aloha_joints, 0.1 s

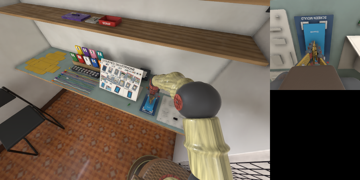R joints -36 17 36 81 0 45 -153, 512 350 838, 1 1 -100, -15 99 1, 0. Torso joints 130. Camera 33 228 1615, 53 32 -79, 52 -86 0
[-0.627, 0.302, 0.627, 1.419, 0.004, 0.785, -2.668, 0.00, 0.130]

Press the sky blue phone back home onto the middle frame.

[-0.628, 0.322, 0.644, 1.419, 0.005, 0.749, -2.666, 0.00, 0.129]
